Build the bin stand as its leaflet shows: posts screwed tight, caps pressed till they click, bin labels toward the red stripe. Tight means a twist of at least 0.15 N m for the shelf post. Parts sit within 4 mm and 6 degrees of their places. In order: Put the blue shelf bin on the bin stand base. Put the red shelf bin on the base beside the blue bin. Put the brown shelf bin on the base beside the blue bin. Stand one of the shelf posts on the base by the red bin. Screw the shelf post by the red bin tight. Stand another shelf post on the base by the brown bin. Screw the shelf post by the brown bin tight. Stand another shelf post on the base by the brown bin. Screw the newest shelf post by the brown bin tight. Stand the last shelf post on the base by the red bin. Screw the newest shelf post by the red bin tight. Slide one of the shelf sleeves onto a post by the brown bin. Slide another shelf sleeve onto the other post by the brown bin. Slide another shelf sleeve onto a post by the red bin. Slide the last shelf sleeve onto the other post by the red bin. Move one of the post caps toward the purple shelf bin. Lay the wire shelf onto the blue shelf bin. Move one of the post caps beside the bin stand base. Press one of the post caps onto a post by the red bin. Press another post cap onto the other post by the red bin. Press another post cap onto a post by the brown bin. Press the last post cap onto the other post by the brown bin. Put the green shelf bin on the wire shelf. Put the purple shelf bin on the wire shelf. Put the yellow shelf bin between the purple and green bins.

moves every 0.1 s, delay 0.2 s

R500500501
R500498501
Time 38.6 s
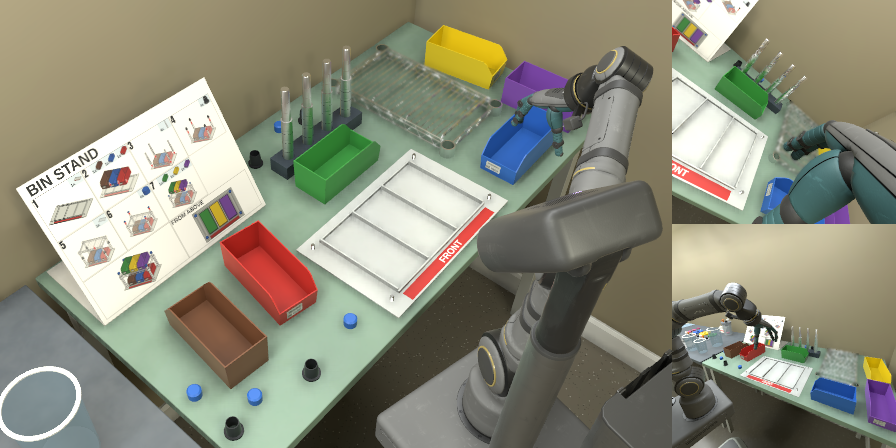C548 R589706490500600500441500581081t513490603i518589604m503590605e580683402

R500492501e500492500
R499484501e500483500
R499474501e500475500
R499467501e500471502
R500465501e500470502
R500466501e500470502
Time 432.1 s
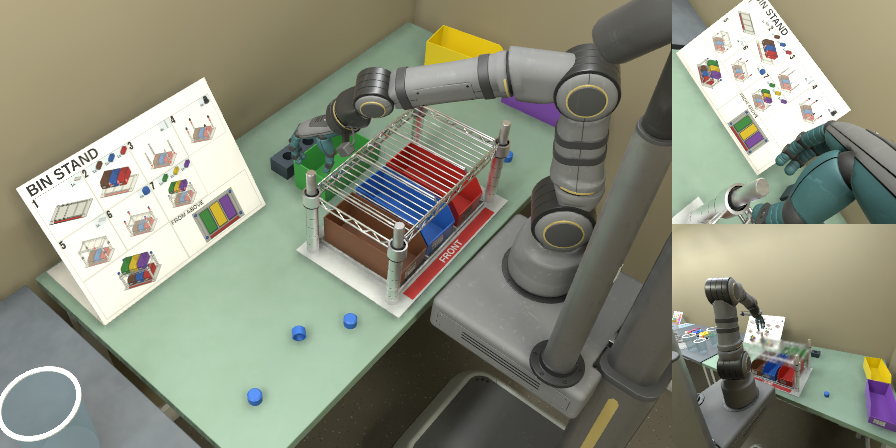C548 R492721487499600500413499550041t513512604i518566605m503567605e590656461

R522500445500538500500
R524505441500541500500
R525513440500542500500
R524529442500541500500
R522545447500538499500
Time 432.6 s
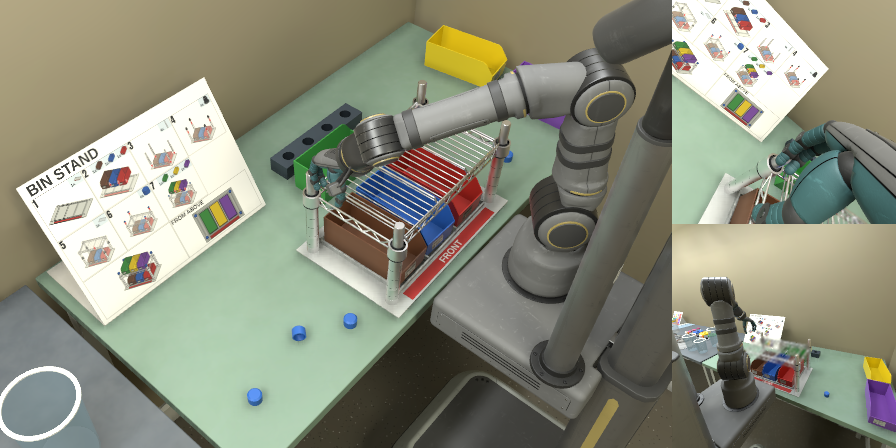C548 R499722467500600500444500583042t513512604i518567605m503567605e593656458

R518559455500531499500
R515569465500524499500
R511571476500517500500
R508569485500512500500
R505562492
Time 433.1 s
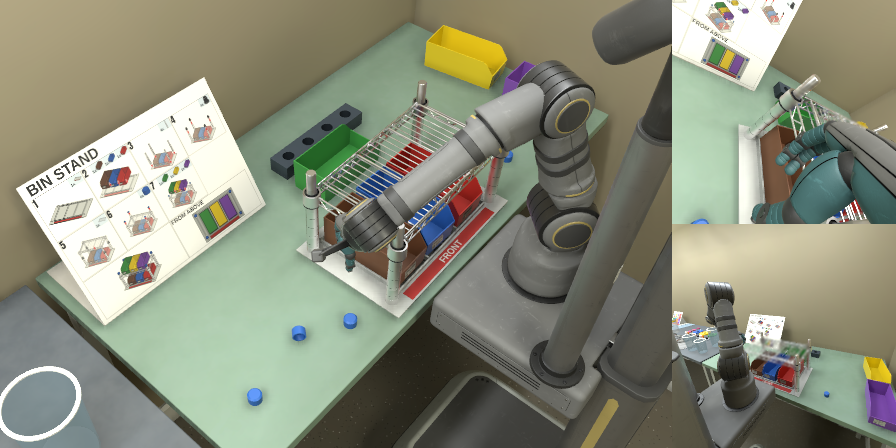C548 R507741448500600500485500599042t513512604i518567605m503567605e578659455

R503553496499504500500
R502542498
R502532500
R501520500
hold
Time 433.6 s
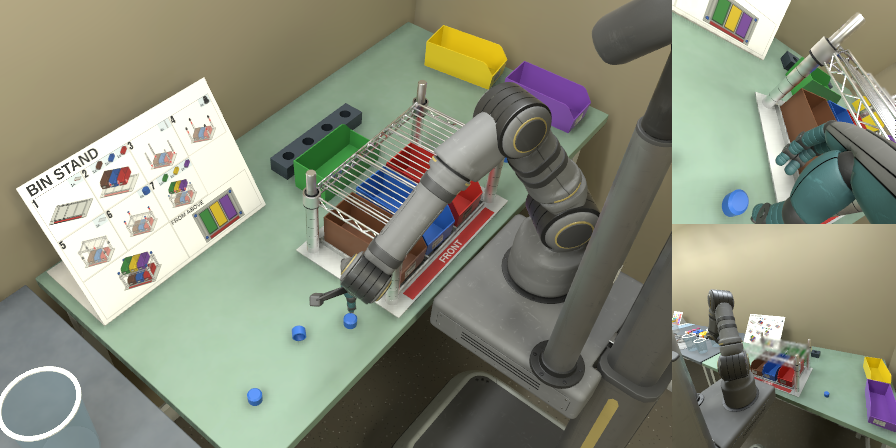C548 R508763445500600500494500600042t513512604i518567605m503567605e564665451

R500504501
hold
hold
hold
R501508501
R502517502
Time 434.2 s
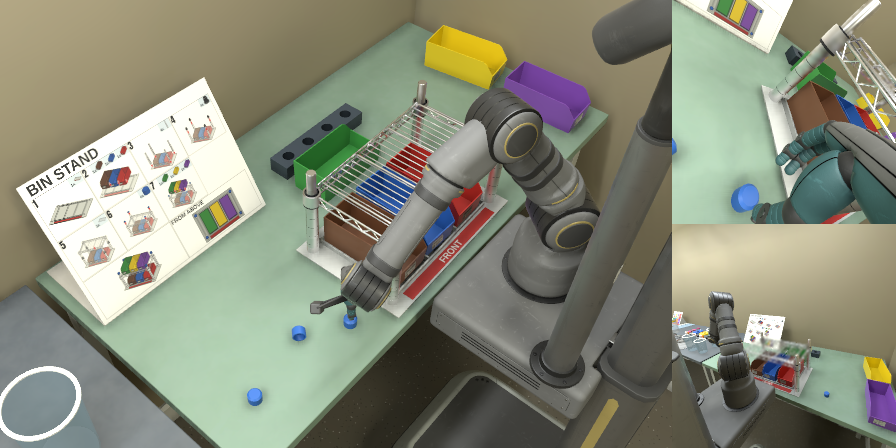C548 R508767445500600500493500600042t513512604i518567605m503567605e561667450

R502524502
R501525502
R501522501
R500519501
R500514501
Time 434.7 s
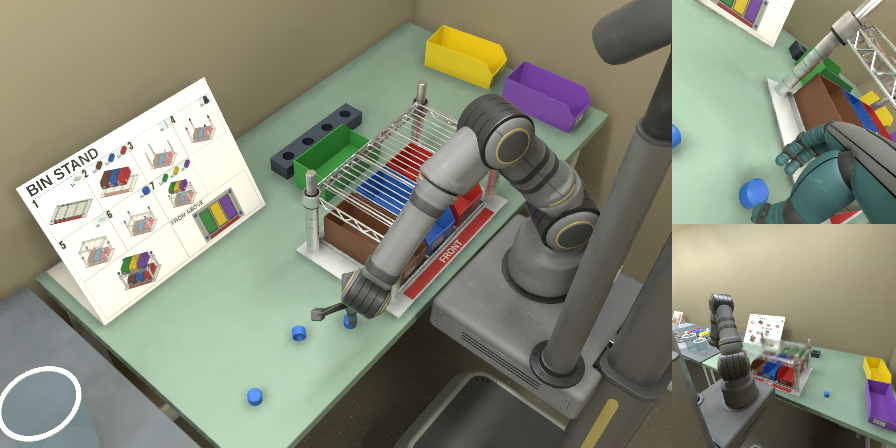C548 R509773445500600500493500600042t513512604i518567605m503567605e558670449

R500510501
hold
hold
hold
hold
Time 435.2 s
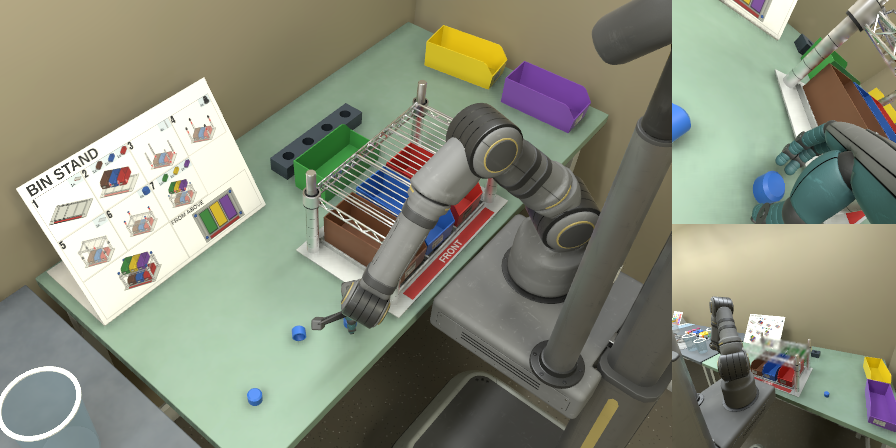C548 R509779445500600500493500600042t513512604i518567605m503567605e555672448

Rt500503500i500497500m500497500
Rt500505500i500495500m500495500
Rt500505500m500495500
Rt500504500i500495500m500495500
Rt500504500i500495500m500495500
Rt500504500i500495500m500495500
Rt500504500i500495500m500495500
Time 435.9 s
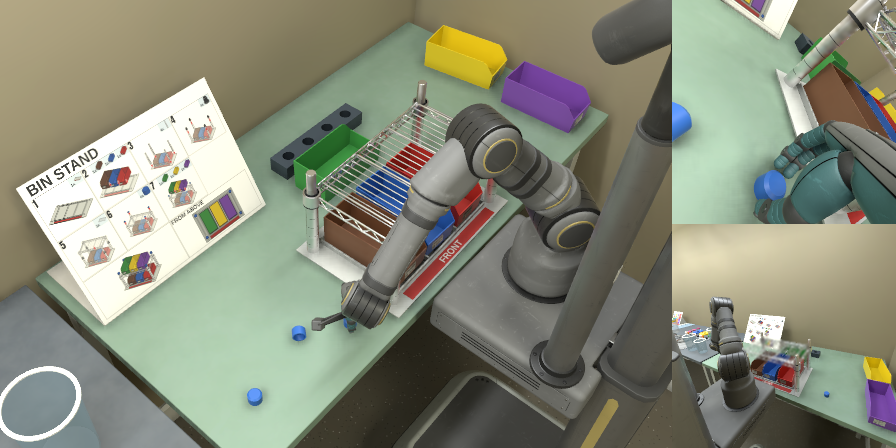C548 R509779445500600500493500600032t513517604i518562605m503562605e554672448

Rt500504500i500495500m500495500
Rt500504500i500495500m500495500
Rt500499500i500499500m500495500
Rt500502500i500498500m500499500
Rt501510498i500494498m500498499
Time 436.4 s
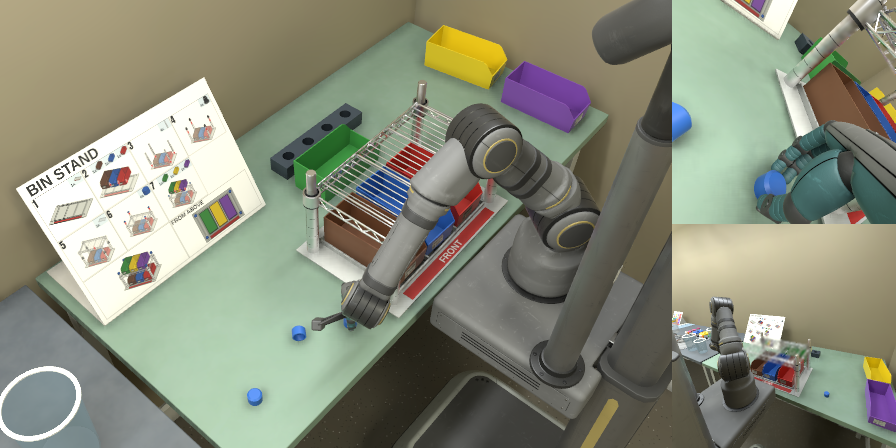C548 R509779445500600500493500600022t513521605i518555606m503555606e555672448

Rt501518495i499490497m500497498
Rt501516496
Rt501516496i499489497m501494498
R501493501t502516496
R501485501
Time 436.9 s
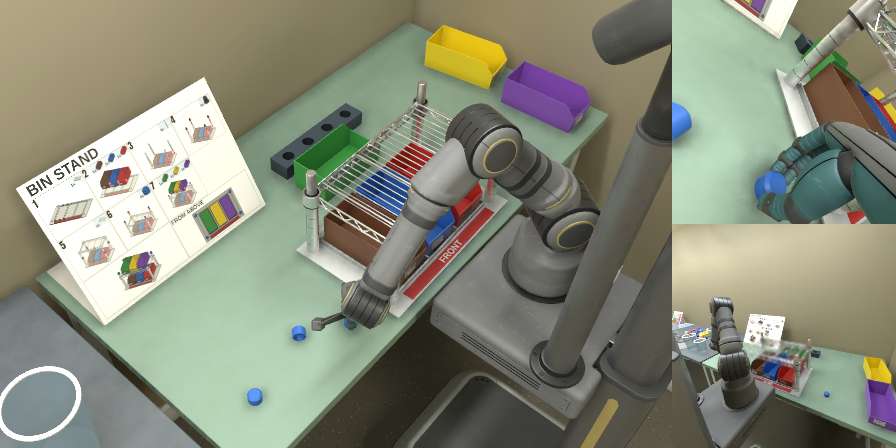C548 R509779445500600500493500600019t513522604i518554605m503554605e555672448

R501473501t502517495
R500461501i500488496
R500447501
R500436502t502518494m500493497
R502428506t502519494i499488496
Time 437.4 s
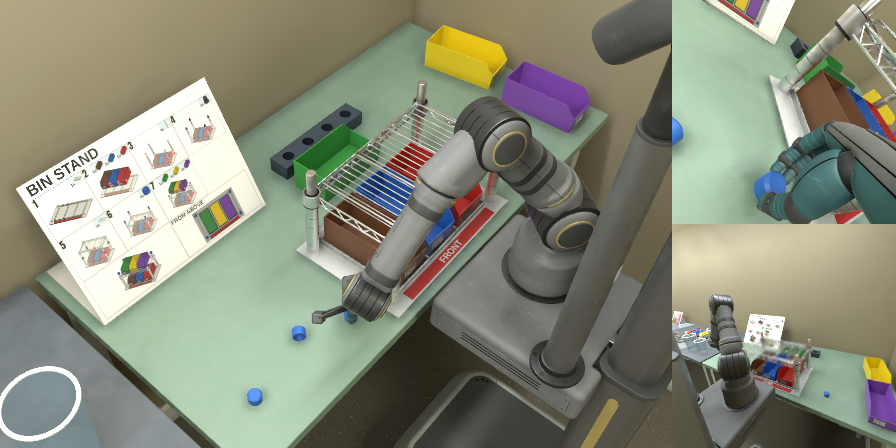C548 R509773445500600500493500600019t513522605i518554606m504554606e558669449

R504423512500501500500t502521493i498486495m500492497
R507423520
R510425529500502499500
R513431539500503499500
R516436548500504499500
